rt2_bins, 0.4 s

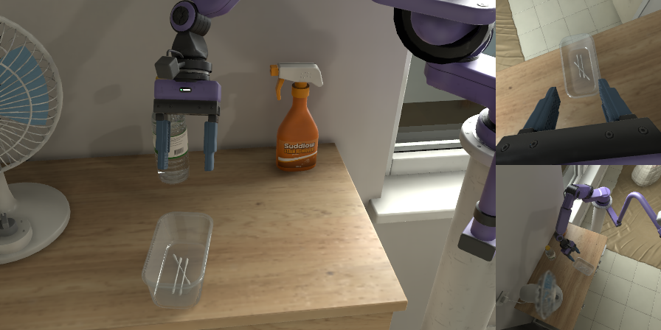R 379 355 163, -31 45 -84, 82 57 0, 60. Camera -112 820 624, 51 -64 -57, -78 -62 0

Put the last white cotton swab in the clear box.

1 128 128 128 128 128 128 92
